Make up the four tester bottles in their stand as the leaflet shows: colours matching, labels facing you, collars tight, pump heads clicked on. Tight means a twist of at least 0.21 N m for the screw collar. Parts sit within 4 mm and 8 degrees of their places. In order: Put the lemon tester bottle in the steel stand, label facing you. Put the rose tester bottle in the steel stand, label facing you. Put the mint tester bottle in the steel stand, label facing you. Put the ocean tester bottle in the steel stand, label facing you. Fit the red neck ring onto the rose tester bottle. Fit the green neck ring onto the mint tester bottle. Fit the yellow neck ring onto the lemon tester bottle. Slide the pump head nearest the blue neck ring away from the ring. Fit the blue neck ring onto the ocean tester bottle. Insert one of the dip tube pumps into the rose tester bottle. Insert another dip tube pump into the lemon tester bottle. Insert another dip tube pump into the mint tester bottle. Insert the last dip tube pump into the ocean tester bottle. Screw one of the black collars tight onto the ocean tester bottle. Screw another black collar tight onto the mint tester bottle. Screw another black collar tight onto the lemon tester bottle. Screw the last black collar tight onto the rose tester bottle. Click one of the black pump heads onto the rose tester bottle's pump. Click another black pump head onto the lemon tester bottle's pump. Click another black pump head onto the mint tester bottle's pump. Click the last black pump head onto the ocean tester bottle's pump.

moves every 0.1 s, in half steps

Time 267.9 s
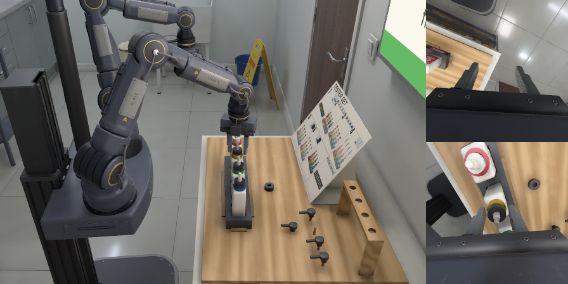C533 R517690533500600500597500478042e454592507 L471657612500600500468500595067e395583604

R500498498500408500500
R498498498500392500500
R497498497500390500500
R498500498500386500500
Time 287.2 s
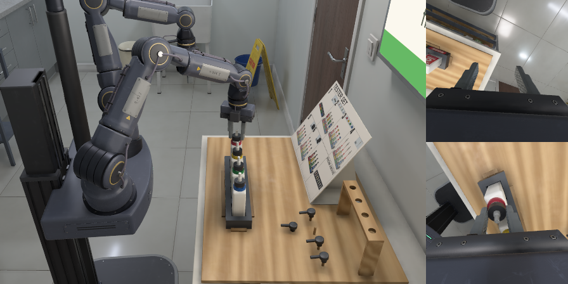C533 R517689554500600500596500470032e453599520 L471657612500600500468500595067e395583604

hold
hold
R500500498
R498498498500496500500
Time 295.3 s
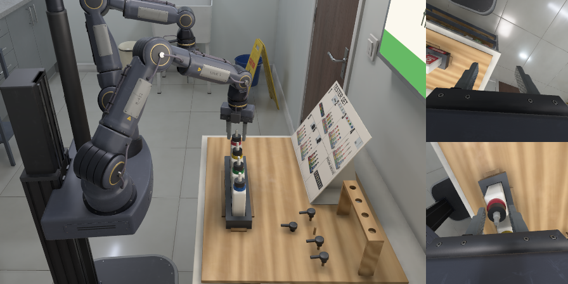C533 R517690554500600500598500478043e454599519 L471657612500600500468500595067e395583604

R499496496500494500500
R500498498500472500500
R498498498500444500500
R498498498500414498500
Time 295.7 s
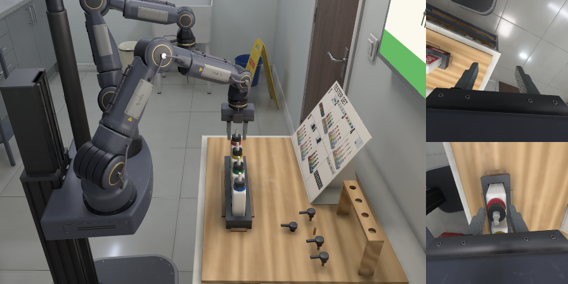C533 R517690554500600500600500506043e455598518 L471657612500600500468500595067e395583604

R498498498500392498500
R500498498500382500500
R499498496500380502500
R497498497500378500500
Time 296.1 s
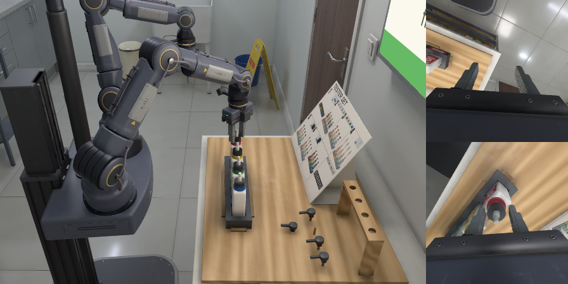C533 R517689554500600500560500580043e460597511 L471657612500600500468500595067e395583604

R498498498500378500500
R498498498500380500500
R500498498500380500500
R497500497500382500500
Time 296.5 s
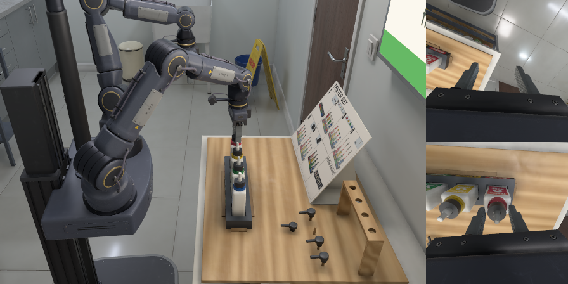C533 R517689554500600500476500597043e466597505 L471657612500600500468500595067e395583604

R498500498500382500500e522504477
R498498498500380500500
R500498498500380500500
R500498498500380500500
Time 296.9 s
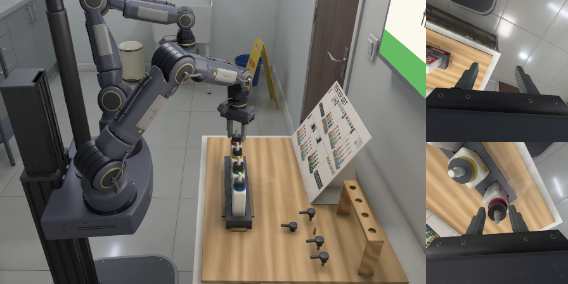C533 R517689554500600500410500544043e470598499 L471657612500600500468500595067e395583604

R498498498500376500500
R497500497500378500500
R497500497500380500500
R498500498500380500500
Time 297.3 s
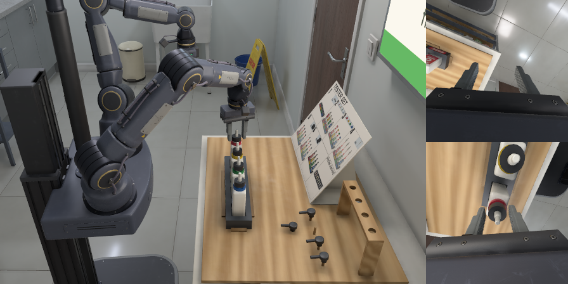C533 R517689554500600500409500459043e476601494 L471657612500600500468500595067e395583604

R498498498500378500500
R500498498500378500500
R500498498500380500500
R498500498500380500500
